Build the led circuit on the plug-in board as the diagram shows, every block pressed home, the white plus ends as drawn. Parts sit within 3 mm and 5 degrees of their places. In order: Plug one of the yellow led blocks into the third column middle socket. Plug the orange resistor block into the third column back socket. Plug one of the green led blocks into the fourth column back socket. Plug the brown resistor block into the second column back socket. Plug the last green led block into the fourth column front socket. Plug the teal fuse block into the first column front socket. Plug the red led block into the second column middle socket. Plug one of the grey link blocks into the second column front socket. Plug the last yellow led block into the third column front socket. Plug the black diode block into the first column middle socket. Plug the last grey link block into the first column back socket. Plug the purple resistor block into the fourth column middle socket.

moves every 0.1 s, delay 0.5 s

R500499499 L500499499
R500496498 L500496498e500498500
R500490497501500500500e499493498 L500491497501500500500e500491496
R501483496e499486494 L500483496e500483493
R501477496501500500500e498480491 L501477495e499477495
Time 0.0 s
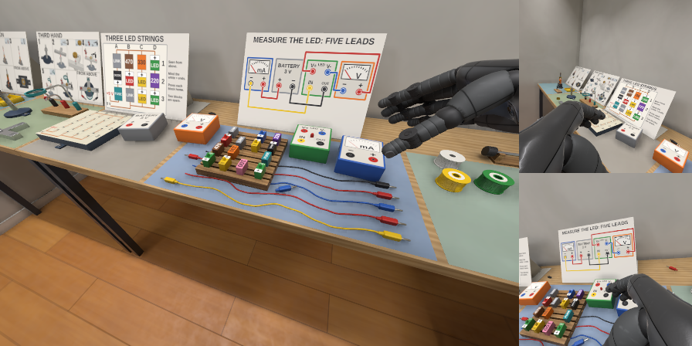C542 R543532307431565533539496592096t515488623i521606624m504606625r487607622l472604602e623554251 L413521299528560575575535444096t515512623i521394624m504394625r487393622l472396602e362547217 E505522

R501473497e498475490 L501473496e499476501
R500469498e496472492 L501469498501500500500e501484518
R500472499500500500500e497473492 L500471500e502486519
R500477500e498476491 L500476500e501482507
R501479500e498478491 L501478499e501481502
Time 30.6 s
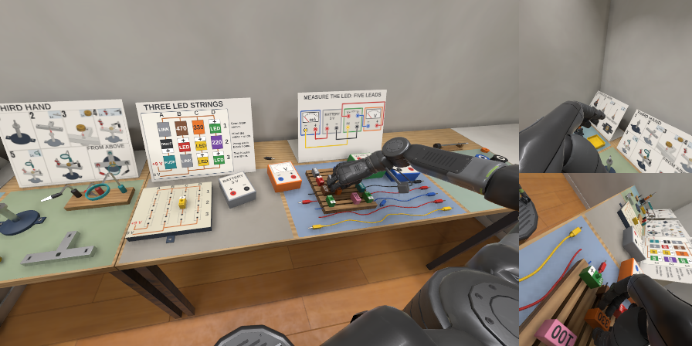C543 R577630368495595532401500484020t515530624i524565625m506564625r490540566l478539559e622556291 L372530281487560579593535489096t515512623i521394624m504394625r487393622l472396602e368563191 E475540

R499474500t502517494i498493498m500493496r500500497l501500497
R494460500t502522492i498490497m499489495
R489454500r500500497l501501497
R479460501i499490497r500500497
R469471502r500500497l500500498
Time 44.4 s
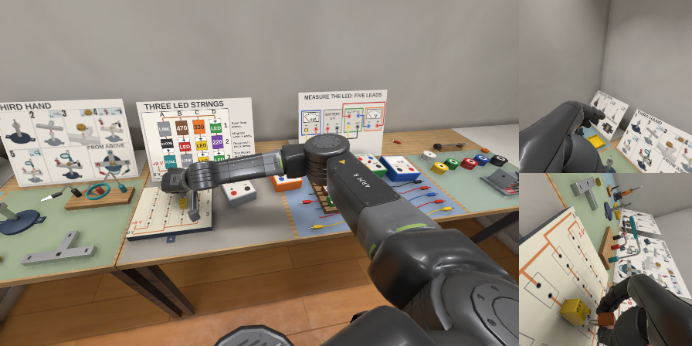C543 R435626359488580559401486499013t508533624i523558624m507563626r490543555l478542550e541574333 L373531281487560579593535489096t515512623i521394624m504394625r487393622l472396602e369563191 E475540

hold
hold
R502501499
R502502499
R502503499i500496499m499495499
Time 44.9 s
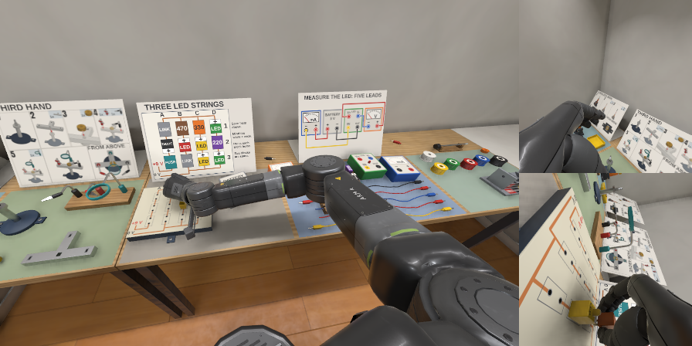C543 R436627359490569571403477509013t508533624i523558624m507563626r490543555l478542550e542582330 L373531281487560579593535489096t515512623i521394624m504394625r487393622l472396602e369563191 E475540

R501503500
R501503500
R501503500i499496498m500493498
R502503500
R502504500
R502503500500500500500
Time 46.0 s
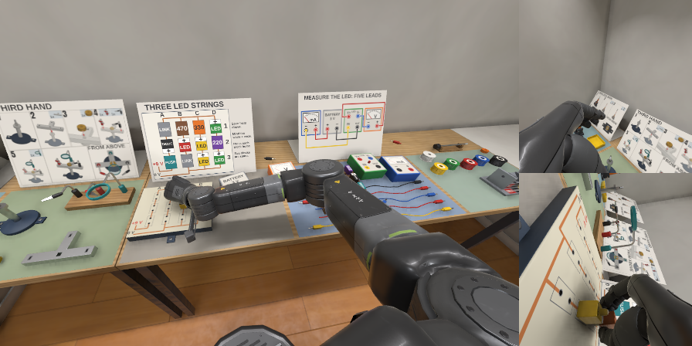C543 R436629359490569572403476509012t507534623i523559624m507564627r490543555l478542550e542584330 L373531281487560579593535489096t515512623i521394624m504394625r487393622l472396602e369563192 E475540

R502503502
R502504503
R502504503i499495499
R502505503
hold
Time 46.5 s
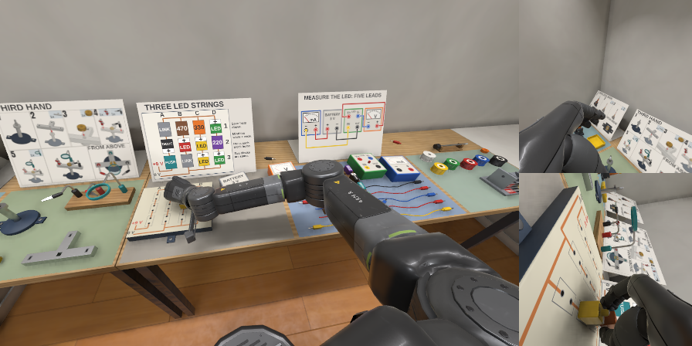C543 R436630359489569572403476508011t505534623i523558624m507564627r490544555l478542551e541584330 L373531281487560579593535489096t515512623i521394624m504394625r487393622l472396602e369563192 E475540

hold
R502504503
hold
hold
R502502502499497497500
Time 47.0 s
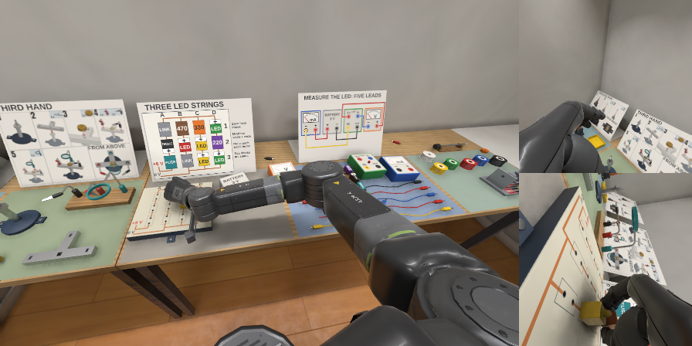C543 R436630359489569572403476508010t503535622i523556624m507564627r490544555l478542551e541584330 L373531281487560579593535489096t515512623i521394624m504394625r487393622l472396602e369563192 E475540

R502499501499494494500t504510497i499496498m499492497
R502498502498490491500t501503499i500499499m500497499
R502496503498487488500t500499500i500501500m500501500
R502495503497486487500i500502500
R502495503497487488500t500499500i500502501m500502500
R502495502498491492500t500498500i500503501m500502500
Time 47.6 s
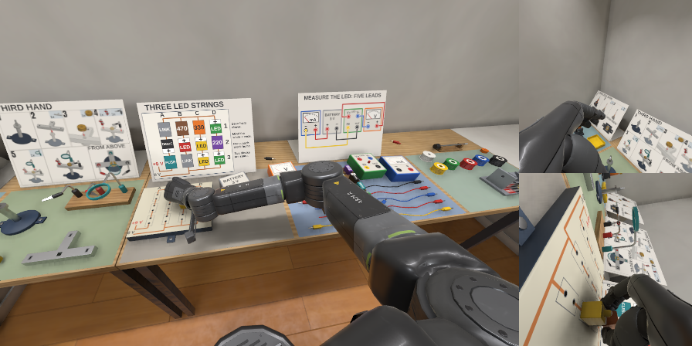C543 R436630359489569571403478506010t503535622i523556624m507564627r490544555l478542551e541582331 L373531281487560579593535489096t515512623i521394624m504394625r487393622l472396602e369563192 E475540

R502497500499496496500t500496500i500503500m500503500
R502498499500499498500t503497501i500504500r500499502l500500501
Rt507497502i500504501m499500499r500499504l501498503
Rt509498502i500504501m499498499r500498507l501498506
Rt507499501r500499504l501499503
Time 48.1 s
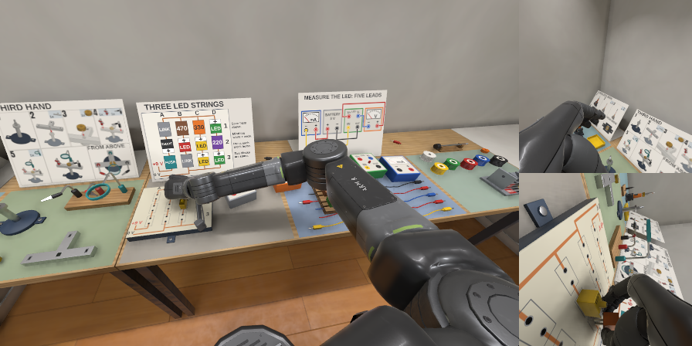C543 R436629360489574567401497486014t503533622i523559624m507566627r490544555l478542551e540568334 L373531281487560579593535489096t515512623i521394624m504394625r487393622l472396602e369563191 E475540

R501499500t505499500m500499499l500500502
R501498500499499500500t503497500i500503500m500502499r500500502l500500502e498492501
R501495501496497499500i500503500e498485502
R500491502494495498500r500500502e497477502
R500488503492493497500r500500502l501500501
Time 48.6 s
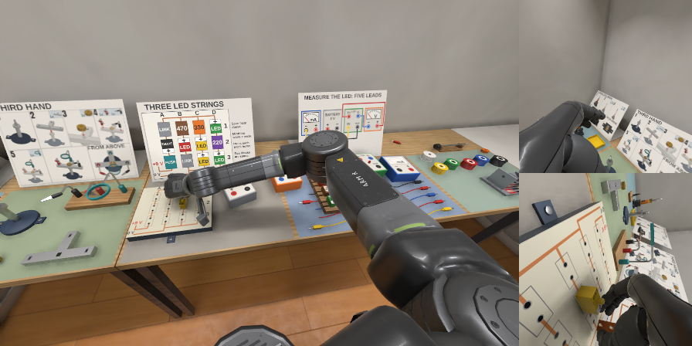C543 R437629360489574566401500484022t511528624i523564625m506567626r490542561l478540556e540567334 L373531281487560579593535489096t515512623i521394624m504394625r487393622l472396602e369563191 E475540

R500487505491492497500l501500501e492469500
R500487508490493497500r500499501e492473498
R499488510489493497500r500499501l500499501e493487498
R497487512489492497500
R497490512489491497500
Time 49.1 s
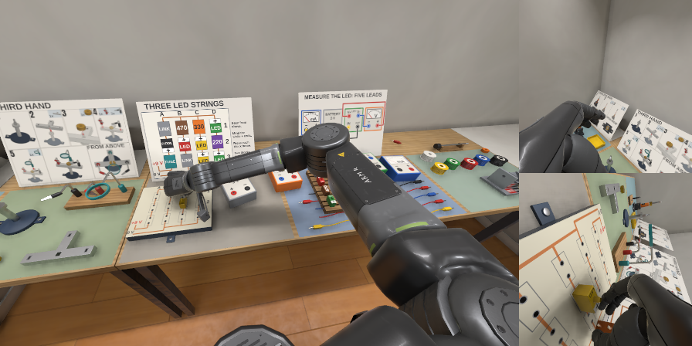C543 R436627360488578561402501479028t515526624i523568625m506569625r490541564l478540558e538558334 L373530281487560579593535489096t515512623i521394624m504394625r487393622l472396602e369563191 E475540

R497492512489491497500
R497494513490492497500
R496495513491493497500
R497496510493494498500
R498497507495495499500
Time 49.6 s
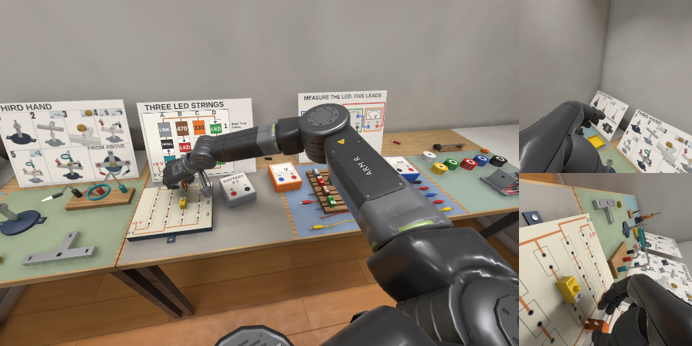C543 R435622365486588546406502467028t515526624i523568625m506569625r490540566l478539559e535555334 L373531281487560579593535489096t515512623i521394624m504394625r487393622l472396602e369563191 E475540

R500498505497497499500
hold
hold
hold
R502504499t501501500
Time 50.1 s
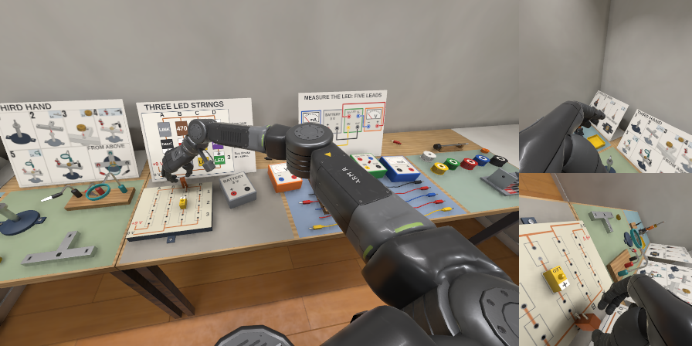C543 R433620370485594529411500455028t515526624i523568625m506569625r490540566l478539559e526562331 L373531281487560579593535489096t515512623i521394624m504394625r487393622l472396602e369563191 E475540

R502509499t501506499i500498500m500498500l501500499
R502513499t500501500i500499500l501500500
R501512500t500504499i500498499
R501510499t500498500i501500500
R501507499t500500501i500498500m500498500
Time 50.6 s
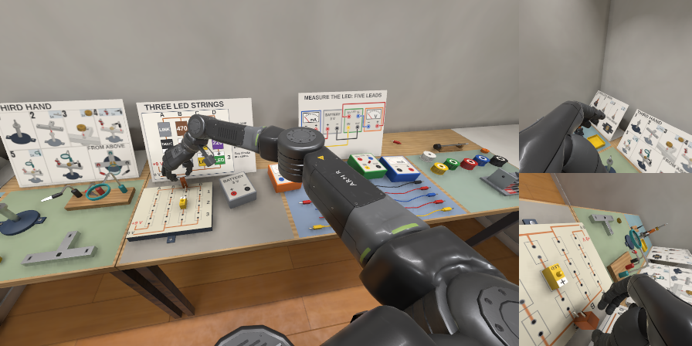C543 R433620371486595527411500454028t515526624i523568625m506569625r490540566l478539559e524563331 L373531281487560579593535489096t515512623i521394624m504394625r487393622l472396602e369563191 E475540

R501503500t500502501i500497501m500496501
R501501500i500496500m500496500
Rt500505500i500495500m500495500
R502500499t500505500i500495500m500494500
Rt500501500i500499500m500497500
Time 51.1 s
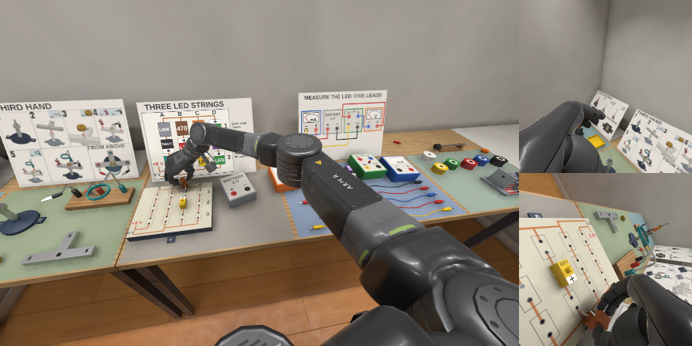C543 R433626371486595527411500454023t515528624i524566625m506566625r490540566l479539559e523567330 L373531281487560579593535489096t515512623i521394624m504394625r487393622l472396602e369563191 E475540

R502497500t501507498i499498499m500498498
R502487500t501514495i499495498m500496497r500500497l500500498
R502475499500501500500t502519493i499492497m499493496e506482504
R504469493500507500500t501517494r500500497l501500497
R508473487500515500500i498491497m499491497r500500497
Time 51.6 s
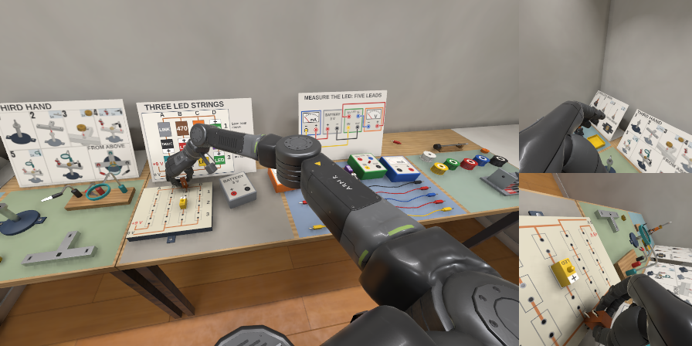C543 R433627371486595528411500454015t515531625i524561626m506561626r490540566l479539559e524567330 L373531281487560579593535489096t515512623i521394624m504394625r487393622l472396602e369563191 E475540

R510481483500522500500l501501497
R509490484500525500500r500500497
R507495484500526500500e505455497
R507497485499526501500i499491497r500501497l500500498e495452493
R508498486499526500500e492462492
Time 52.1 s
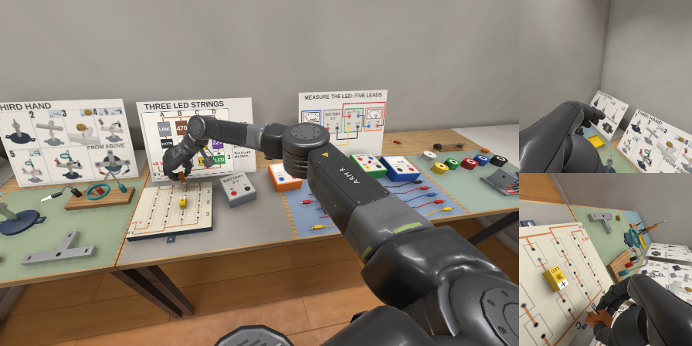C543 R435617369489595529407501462013t515533624i524561625m506561625r490540562l479539556e530558333 L373531281487560579593535489096t515512623i521394624m504394625r487393622l472396602e369563191 E475540

R509499486499526500500e492476494
R509499486499527500500r499501498l500501499e492486495
R508498487500528501500e493491496
R508499486500529501500e491502499
R507497486501529501500r500502499l500501499e491507499
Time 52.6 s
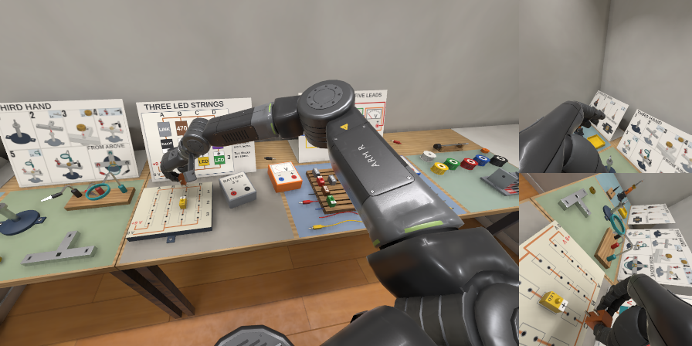C543 R439614361502595531400501504013t515533624i523561625m506561625r490541558l479540553e532538332 L373531281487560579593535489096t515512623i521394624m504394625r487393622l472396602e369563191 E475540

R508499486500528500500e489512500
R508499486500528500500e487508498
R509499486500528500500
R509499486500528500500
R509499486500528499500
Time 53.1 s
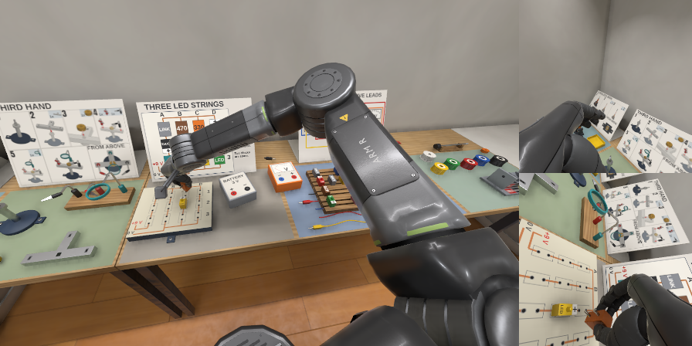C543 R443614355515595527413500549013t515533624i523561625m506561625r490542556l478541551e529535330 L373531281487560579593535489096t515512623i521394624m504394625r487393622l472396602e369563191 E475540

R509499487500528499500
R509499487500528500500
R510499487500528500500e479501491
R510499486500528500500
R509500487500528500500
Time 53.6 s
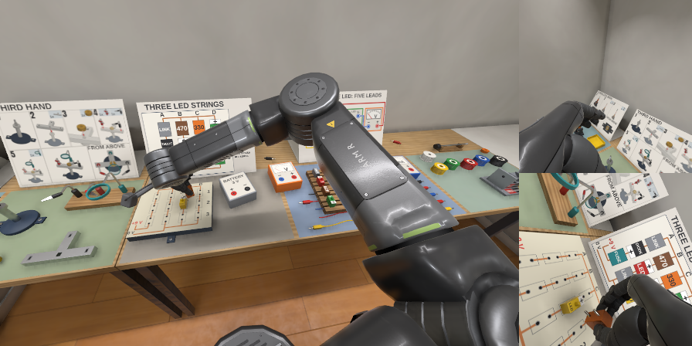C543 R447614348526595517445500584013t515533624i523561625m506561625r490543556l478542551e522538328 L373531281487560579593535489096t515512623i521394624m504394625r487393622l472396602e369563191 E475540

R510502486500528499500
R510504486500528499500
R510511486500524500500e490522498
R510521487500518500500e494531501
R508526490499510500500e497533502
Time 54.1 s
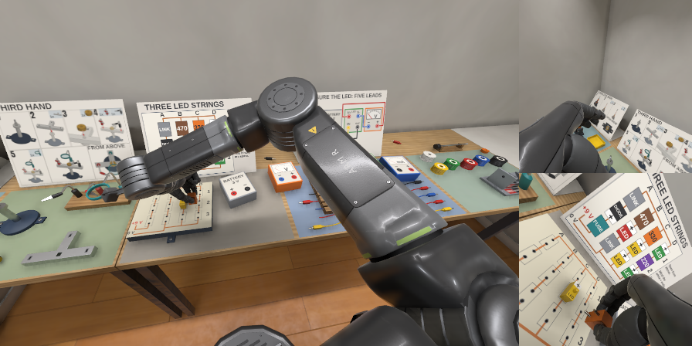C543 R451615341530595503490500600013t515533624i523561625m506561625r490543556l478542551e513539325 L373531281487560579593535489096t515512623i521394624m504394625r487393622l472396602e369563192 E475540

R505525495t500516495m500491496e499528501
R503517499500501500500
hold
hold
hold
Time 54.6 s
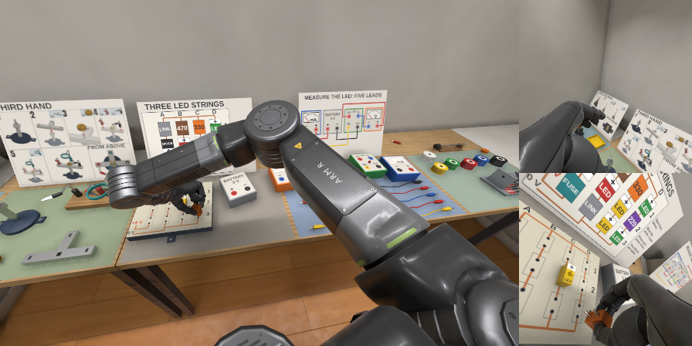C543 R455622334530595492526500597013t515533624i523561625m506561625r490543556l478542551e509551324 L373531281487560579593535489096t515512623i521394624m504394625r487393622l472396602e369563192 E475540

hold
R501499499t501512496i499494498m500494497
Rt500503499i500498499m500498499
Rt500499500i500501500m500501500
R501499500t500499500i500502500m500501500
Rt500499500i500502500m500502500
Rt500498500i500503500m500502500
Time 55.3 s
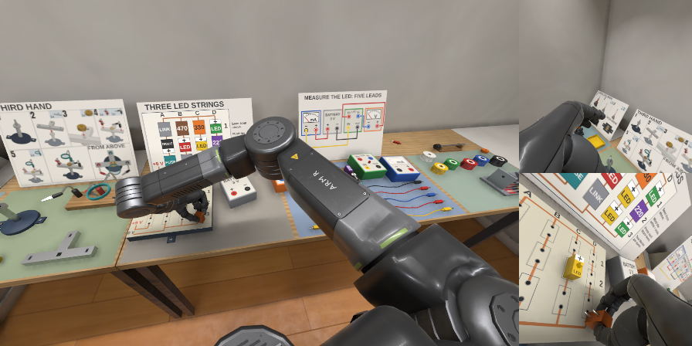C543 R456627334530595492527500596013t515533624i523561625m506561625r490543556l478542551e509555324 L373531281487560579593535489096t515512623i521394624m504394625r487393622l472396602e369563192 E475540

Rt500494500i500506500m500506500r500499502l500499501
Rm500506500r500498504l500499503
Rr500496505
Rr500499506l501499505
Rr500500504
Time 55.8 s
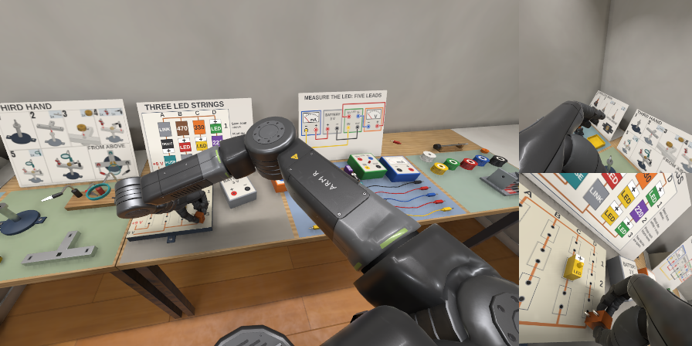C543 R456627334530595492527500596018t514530624i523563625m506563625r490543556l478542551e509555324 L373531281487560579593535489096t515512623i521394624m504394625r487393622l472396602e369563192 E475540

Rr500501503l500500503
R501499499500500501500r500500502l500500502
R502499499501500503500r500500502
R503499499502500507500
R504498500503500511500l500500501
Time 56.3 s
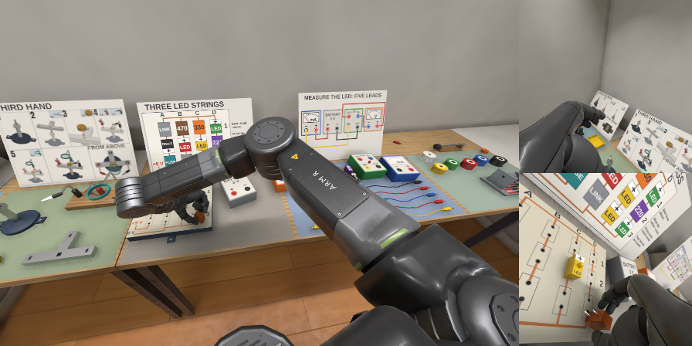C543 R456627334530595492527500596029t514525624i523569625m506569625r490540562l478540556e509555324 L373531281487560579593535489096t515512623i521394624m504394625r487393622l472396602e369563192 E475540

R505499499504500515500t501500500
R505499499505500518500
R506500498505500519500l501499501
R506500498505500519500
R506500498505501519500
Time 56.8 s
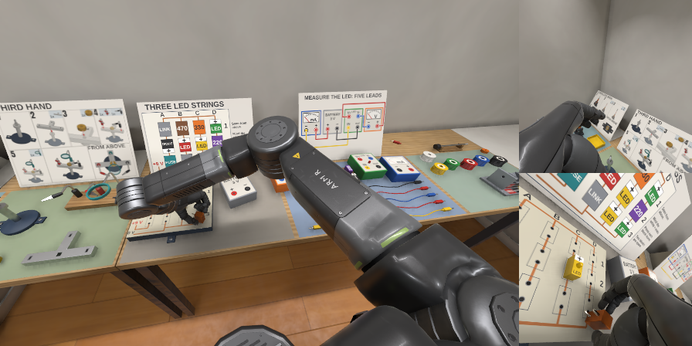C543 R456627334524597493527500596030t514525624i523569625m506569625r490541566l478540558e513555326 L373531281487560579593535489096t515512623i521394624m504394625r487393622l472396602e369563192 E475540

R505500499506500519500e523503507
R505501499506500519500e522504506
R505501498505500519500e522508505
R506501498505500520500e524510505
R506502498505500520500e525514504
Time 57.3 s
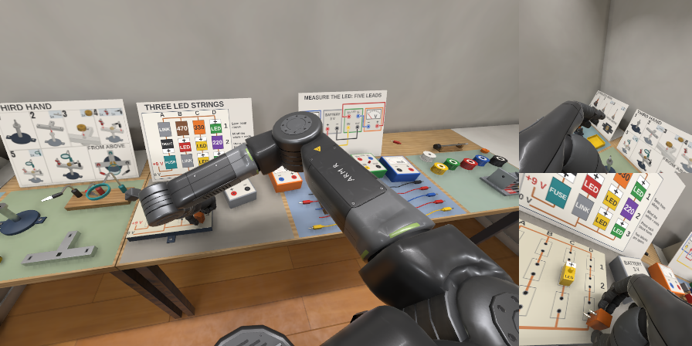C543 R457627334494600502527500596030t515525624i523569625m506569625r490541566l479539560e526556332 L373531281487560579593535489096t515512623i521394624m504394625r487393622l472396602e369563191 E475540

R505502499505500519500e525521502
R504502499505500519500e527530500
R505502499505500520500e528535497
R505503499506500520500e529537495
R504502499506500520500e527537492
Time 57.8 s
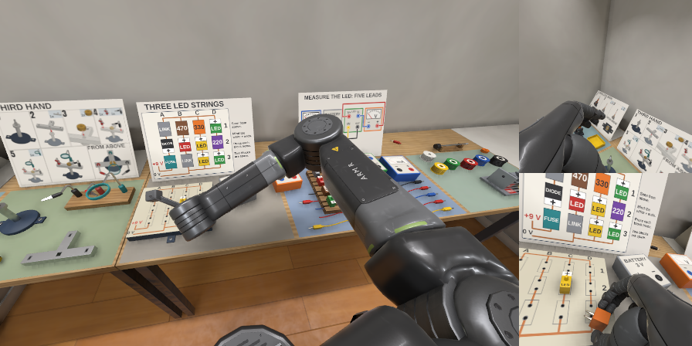C543 R458627333462592511527500596030t515525624i523569625m506569625r490541566l479539560e538559334 L373531281487560579593535489096t515512623i521394624m504394625r487393622l472396602e369563192 E475540

R504502499506500520500e526537489
R504503499505500519500e526535487
R504502499505500517500e523532486
R504502499504500515500e520529486
R502501499503500511500e514522488
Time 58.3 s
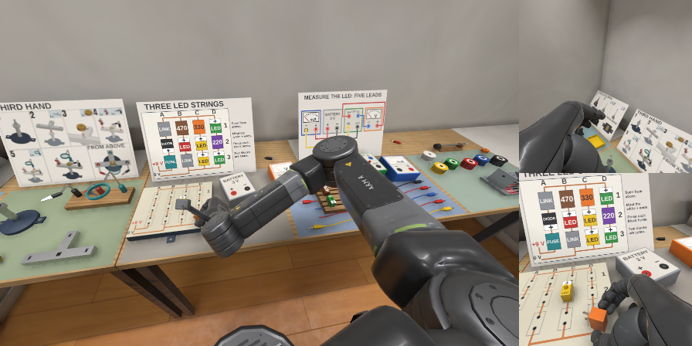C543 R458628333434573518527500596030t515525624i523569625m506569625r490541566l479539560e551575333 L373531281487560579593535489096t515512623i521394624m504394625r487393622l472396602e369563191 E475540

R502501500502500508500
hold
hold
hold
hold
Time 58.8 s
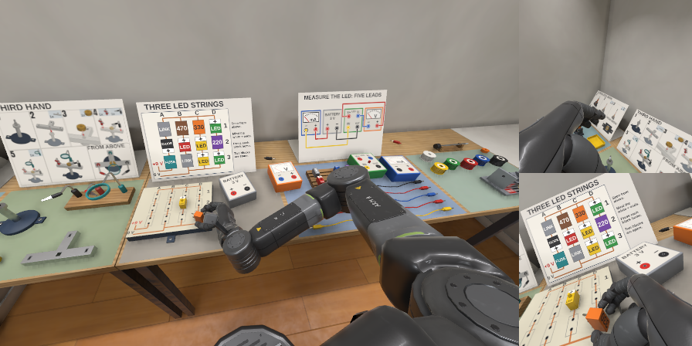C543 R459629333417550523527500596030t515525624i523569625m506569625r490541566l479539560e562590327 L372530281487560579593535489096t515512623i521394624m504394625r487393622l472396602e369563191 E475540

hold
hold
R500500501
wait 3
R501499499500502500500t500503500i500498500m500496500e499508496
R500498499500504500500t500505500i500496500m500495500e497512494
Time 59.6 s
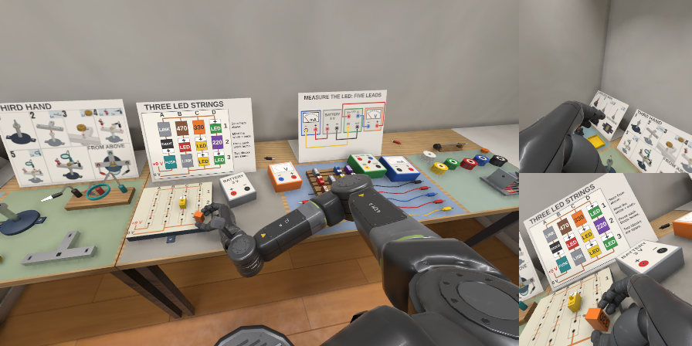C543 R459629333414546524527500596030t515525624i523569625m506569625r490541566l479539560e563592326 L372531281487560579593535489096t515512623i521394624m504394625r487393622l472396602e369563191 E475540

R500499499500504500500t500505500m500495500
Rt500504500i500496500m500495500
R501500500t500504500i500496500m500495500
R501500500t500504500i500496500m500495500e503506496
Rt499500500i500496500m500499500e504509494
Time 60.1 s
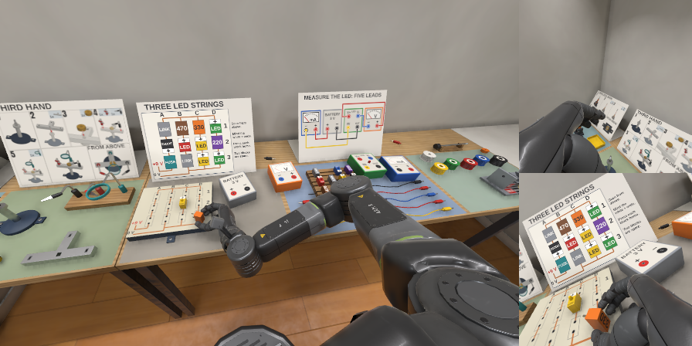C543 R458629333415546526529500596024t515527624i523567625m506566625r490541566l479539560e562594325 L372531281487560579593535489096t515512623i521394624m504394625r487393622l472396602e369563191 E475540

R501497500i500496500
R501487500500499500500t500506499i500499500m500496499e505504497
R500476501500498499500t501516496i499496499m500492497r500500498l500501498e508502498
R499472504499492494500t503523492i499493497m499489495r500500497l501500497e513496500
R497473507498486490500t503524491i498490496m499488494r500500497l501500497e515487505
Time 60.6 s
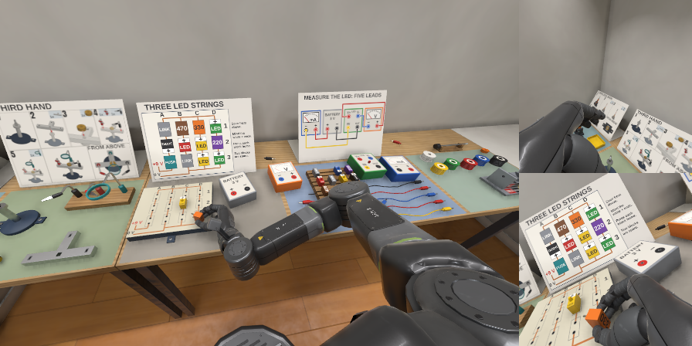C543 R458629333415546527531500595016t515530625i524561625m506561626r490541566l479539560e562597323 L372531281487560579593535489096t515512623i521394624m504394625r487393622l472396602e369563191 E475540

R497478510497482487500i498489496m499487494r500500497l501500497e514476510
R495482510498481486500i498488496r500500497e510467514
R494485510499481486500r500500497l500500498e505463515
R494488511500481486500r500500497l500500498e501464514
R493490512501481485500e498464514
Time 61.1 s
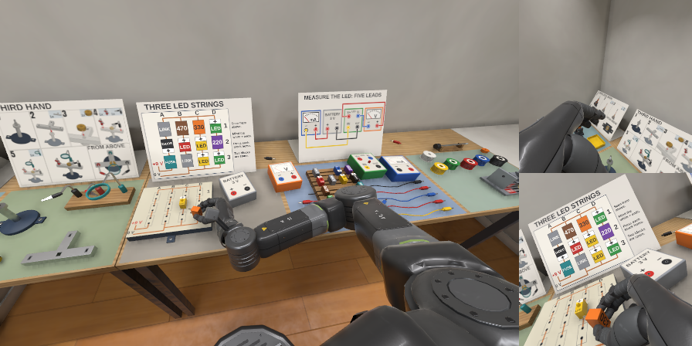C543 R458620334417552518521500598013t516533624i523561625m506560626r490541563l479539557e567596323 L372531281487560579593535489096t515512623i521394624m504394625r487393622l472396602e369563191 E475540

R492492513502481485500r500501497l500501498
R491493513503481486500
R490495512503480486500
R490495512504481486500t501523492r499501499l500501499
R490496511506481486500
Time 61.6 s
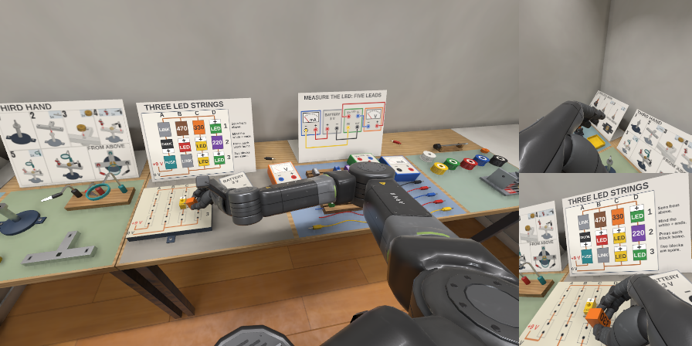C543 R455614338431572492489500599012t516533624i523561625m506560626r490540559l479539554e569579330 L372531281487560579593535489096t515512623i521394624m504394625r487393622l472396602e369563191 E475540

R491498511507481487500
R491498511507480488500
R491498511508481488500e479479503
R490498510510481488500
R490498509511481489500
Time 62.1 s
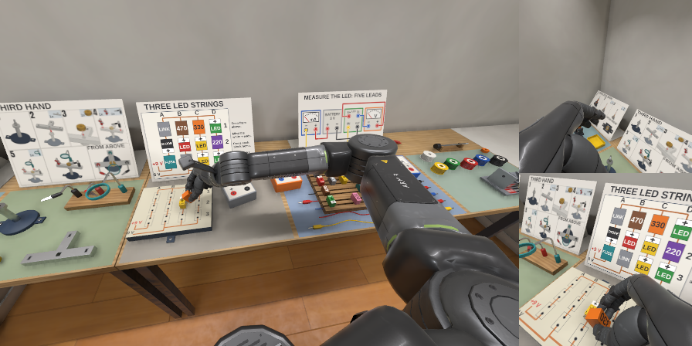C543 R450612344455587479458500591012t515533625i523561625m506560626r490542557l478541552e562565334 L372531281487560579593535489096t515512623i521394624m504394625r487393622l472396602e369563191 E475540

R491498509511480490500
R491498509511481491500
R491499509512481491500
R492499509513481492500
R492499508513481493500
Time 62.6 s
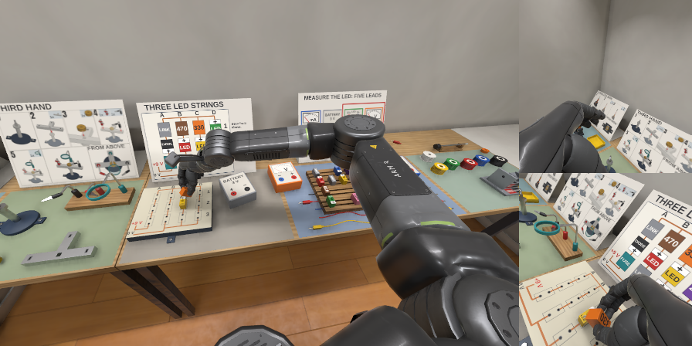C543 R446613349481596482430500572012t515533625i523561625m506560626r490542556l478541551e551556335 L372531281487560579593535489096t515512623i521394624m504394625r487393622l472396602e369563191 E475540

R492500508513481494500
R492501508514481495500
R494502508515481496500e489497499
R494504507515481496500
R495505506515481497500
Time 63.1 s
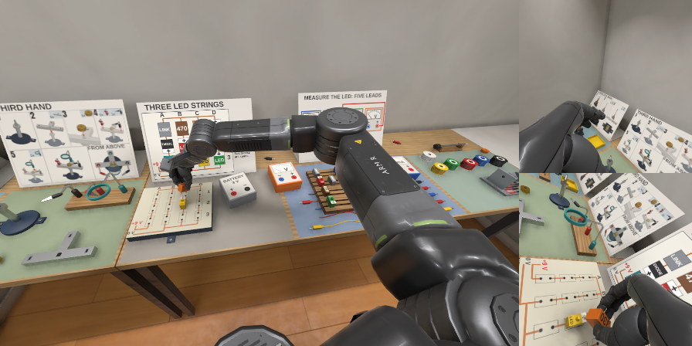C543 R442613354499600499411500546012t515533625i523561625m506560626r490542556l478541551e542553335 L373531281487560579593535489096t515512623i521394624m504394625r487393622l472396602e369563191 E475540

R495507505514481498500
R498511504514481500500
R499515502514481501500
R501519500512484501500
R501519499509489501500
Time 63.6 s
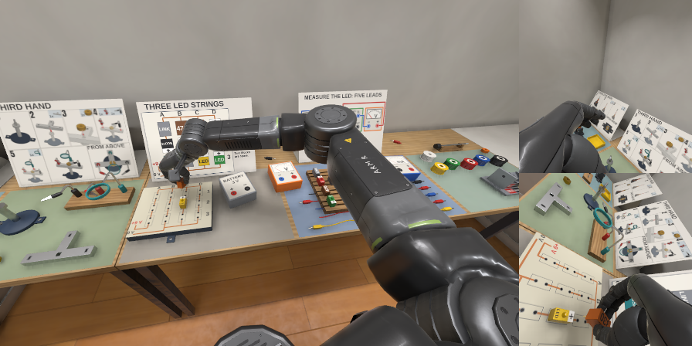C543 R438614359504597524401500514012t515533625i523561625m506560626r490542556l478541551e537553334 L373531281487560579593535489096t515512623i521394624m504394625r487393622l472396602e369563191 E475540

R502513499505494501500
hold
hold
R501499499500500500500
hold
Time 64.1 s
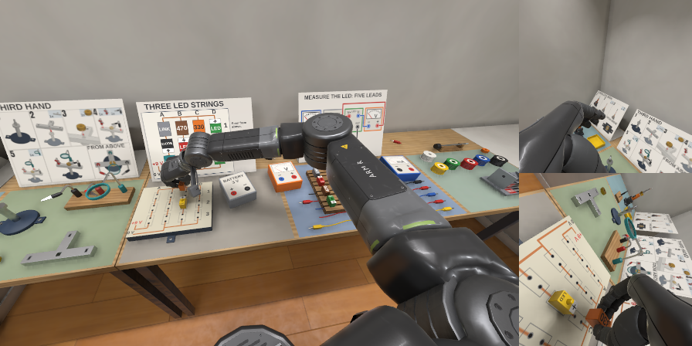C543 R436622361494590543401500486012t515533625i523561625m506560626r490542556l478541551e538558334 L373531281487560579593535489096t515512623i521394624m504394625r487393622l472396602e369563191 E475540

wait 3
R502498499
hold
hold
R501499500
hold
hold
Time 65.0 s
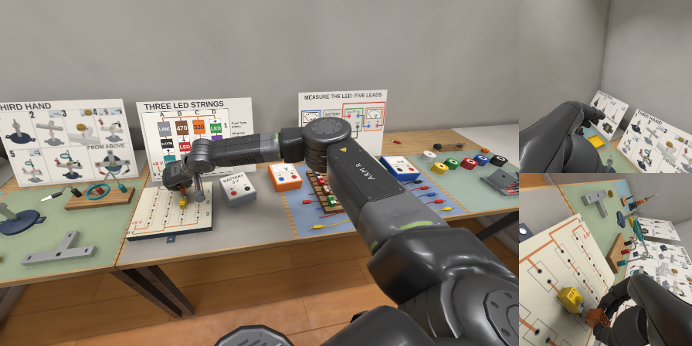C543 R437623361493589545401500484012t515533625i523561625m506560626r490542556l478541551e538559334 L373531281487560579593535489096t515512623i521394624m504394625r487393622l472396602e369563191 E475540

R501500499
R501502499500500501500e498499500
R501505499
R501507499
R501509499
R501507500
R502506500
